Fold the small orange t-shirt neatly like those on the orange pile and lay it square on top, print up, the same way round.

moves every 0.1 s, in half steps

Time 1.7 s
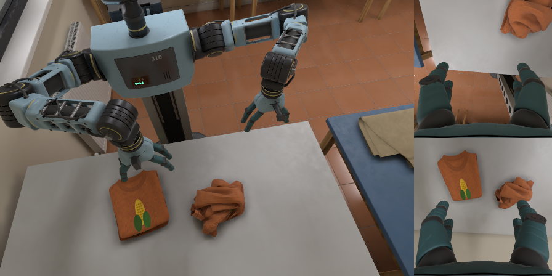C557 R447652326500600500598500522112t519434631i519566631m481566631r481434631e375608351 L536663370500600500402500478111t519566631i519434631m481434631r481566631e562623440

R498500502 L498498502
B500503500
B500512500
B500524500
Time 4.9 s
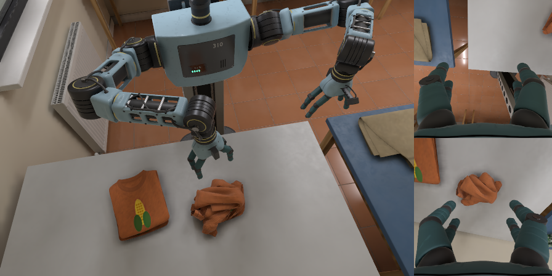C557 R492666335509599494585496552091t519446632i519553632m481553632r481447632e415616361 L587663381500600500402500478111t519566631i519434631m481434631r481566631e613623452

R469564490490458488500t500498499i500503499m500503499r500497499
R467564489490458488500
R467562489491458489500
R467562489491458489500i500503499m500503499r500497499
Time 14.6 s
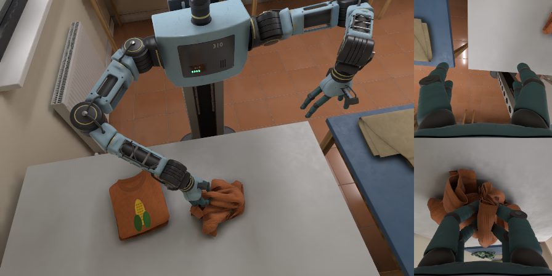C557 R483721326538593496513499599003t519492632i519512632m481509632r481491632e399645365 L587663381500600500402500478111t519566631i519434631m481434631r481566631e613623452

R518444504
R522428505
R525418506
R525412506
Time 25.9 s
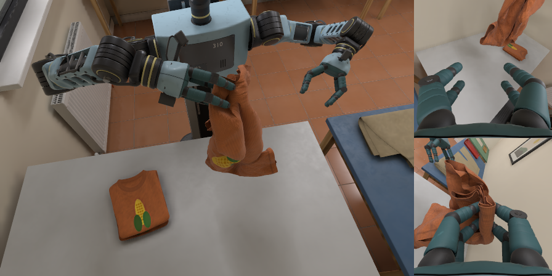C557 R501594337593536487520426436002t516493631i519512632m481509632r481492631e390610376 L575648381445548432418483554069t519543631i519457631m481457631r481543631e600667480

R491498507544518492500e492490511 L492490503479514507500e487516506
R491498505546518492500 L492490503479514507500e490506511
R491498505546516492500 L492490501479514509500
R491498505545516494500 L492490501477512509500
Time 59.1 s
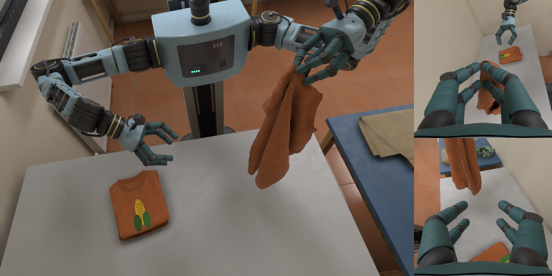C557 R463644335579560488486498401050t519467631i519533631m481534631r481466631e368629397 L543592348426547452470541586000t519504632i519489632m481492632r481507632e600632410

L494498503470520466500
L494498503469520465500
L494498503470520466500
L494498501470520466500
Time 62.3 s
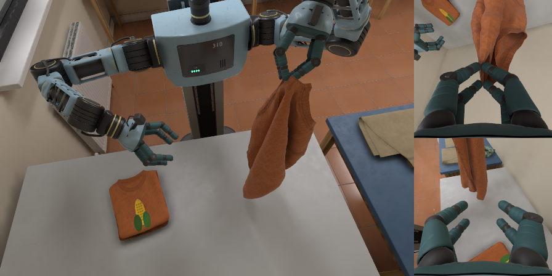C557 R463644335579560488486498401050t519467631i519533631m481534631r481466631e368629397 L536592347468573439593512465000t519504632i519489632m481492632r481507632e591614405

L494498501483528461500e500476514
L495498503483528463500
L495498503485528464500
L495498503485526462500
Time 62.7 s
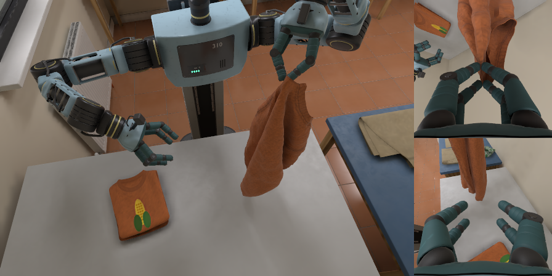C557 R463644335579560488486498401050t519467631i519533631m481534631r481466631e368629397 L535592347473573438588492453000t519504632i519489632m481492632r481507632e591610407

L496498501485526462500
L494498501485528462500
L495500503485528462500
L495500503485528462500
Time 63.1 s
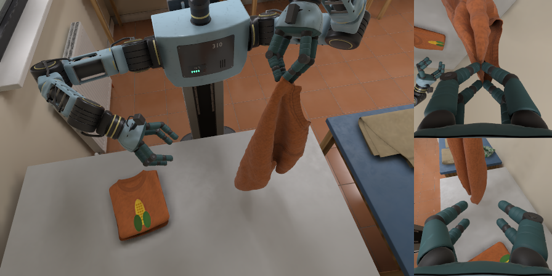C557 R463644335579560488486498401050t519467631i519533631m481534631r481466631e368629397 L534592347480573435574467441000t519504632i519489632m481493632r481507632e590609407

L495500503483526461500
L495498503483526461500
L495498503485528462500
L495498503485528462500
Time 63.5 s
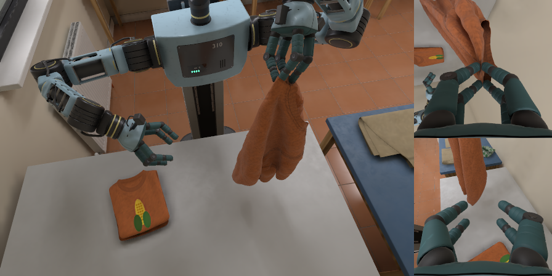C557 R463644335579560488486498401050t519467631i519533631m481534631r481466631e368629397 L534592346486571431555448435000t519504632i519489632m481493632r481507632e589608407

L495500503485528462500
L495500503485526462500
L497500504485526464500
L497500504487526466500
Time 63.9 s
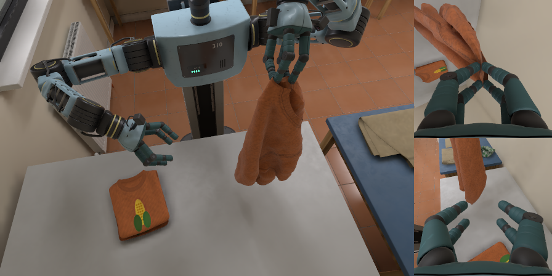C557 R463644335579560488486498401050t519467631i519533631m481534631r481466631e368629397 L533592346490568428532433433000t519504632i519489632m481493632r481507632e589607407

L497498504488522468500
L497498504489518474500
L497498504493514481500
hold
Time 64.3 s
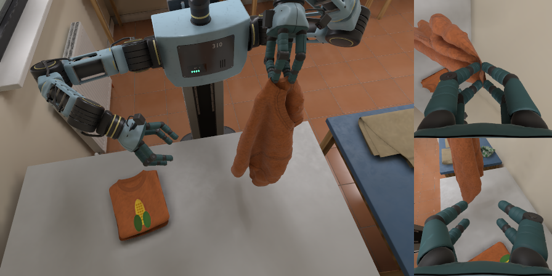C557 R463644335579560488486498401050t519467631i519533631m481534631r481466631e368629397 L532592346492566425517427434000t519504632i519489632m481493632r481507632e589607407

hold
L502500502498502498500
hold
hold
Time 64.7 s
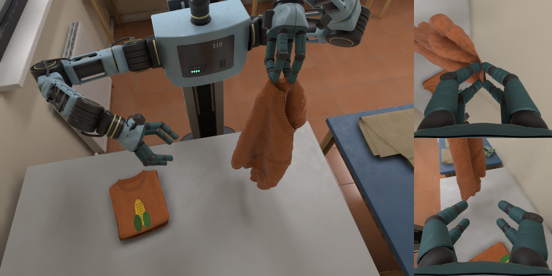C557 R463644335579560488486498401050t519467631i519533631m481534631r481466631e368629397 L532592346492565425514426434000t519504632i519489632m481493632r481507632e590607407

hold
hold
hold
hold
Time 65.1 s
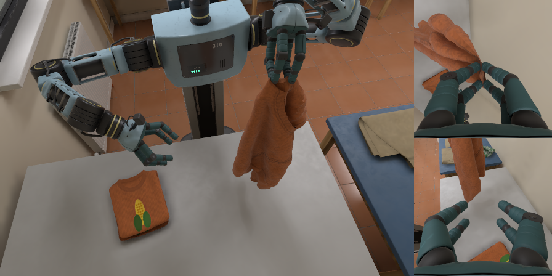C557 R463644335579560488486498401050t519467631i519533631m481534631r481466631e368629397 L532592346492565425514426434000t519504632i519489632m481493632r481507632e590608407

L503500505
hold
hold
L501498504
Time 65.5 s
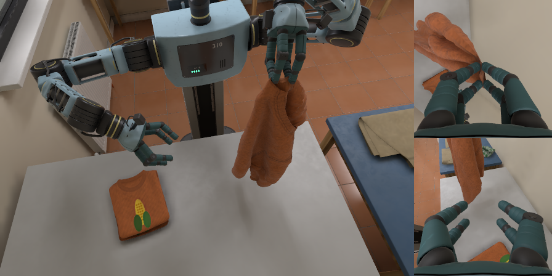C557 R463644335579560488486498401050t519467631i519533631m481534631r481466631e368629397 L533592346492565425514426434000t519504632i519489632m481493632r481507632e590608407

hold
hold
hold
hold
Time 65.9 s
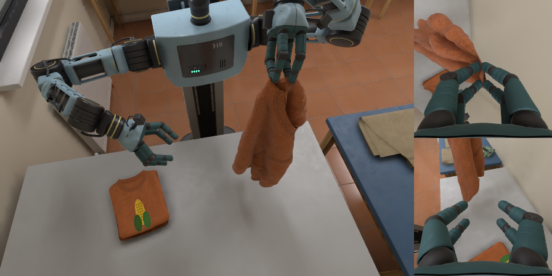C557 R463644335579560488486498401050t519467631i519533631m481534631r481466631e368629397 L532592346492565425514426434000t519504632i519489632m481493632r481507632e590608407

hold
hold
hold
hold
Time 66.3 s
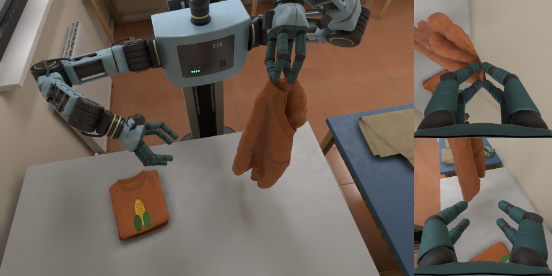C557 R463644335579560488486498401050t519467631i519533631m481534631r481466631e368629397 L533592346492565425514426434000t519504632i519489632m481493632r481507632e590608407

hold
hold
hold
hold
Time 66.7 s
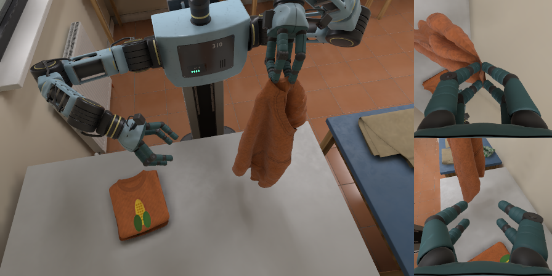C557 R463644335579560488486498401050t519467631i519533631m481534631r481466631e368629397 L532592346492565425514426434000t519504632i519489632m481493632r481507632e590608407

hold
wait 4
R502500502 Le503496505
L501500504
Re500490502 Le507494505
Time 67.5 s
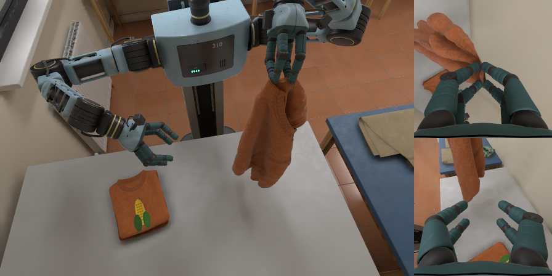C557 R463644335579560488486498401050t519467631i519533631m481534631r481466631e368629397 L532592346492565425514426434000t519504632i519489632m481493632r481507632e590607408

Re500484502 L501500504e508492503
Re497480504 Le510490501
R499500504e497476504 Le512488502
Re497472504 Le514486502
